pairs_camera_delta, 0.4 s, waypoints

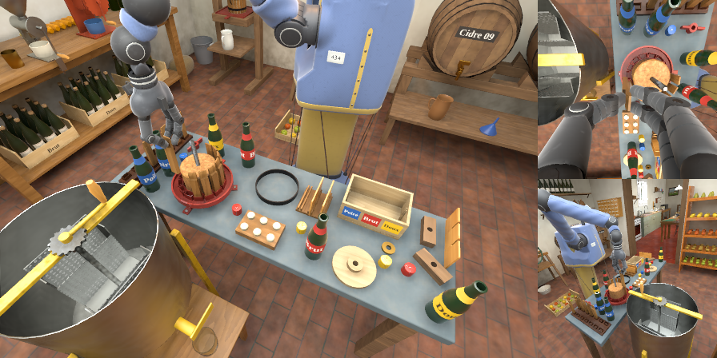R -297 -114 759, -1 65 76, 51 -65 56, 3, tips 0 -13 177, 15 13 178, -15 13 178. Base. Camera 824, 1 -66 -75

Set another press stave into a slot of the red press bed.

position x=+2 y=+73 z=+69 rotation rx=-0.6 ry=-3.2 rz=-4.0 grip=-3 thumb thumb_x=+0 thumb_y=+9 thumb_z=-4 index index_x=+0 index_y=-7 index_z=-3 middle middle_x=+0 middle_y=-7 middle_z=-3 | base forward=+0 left=+0 turn_left=+0.0
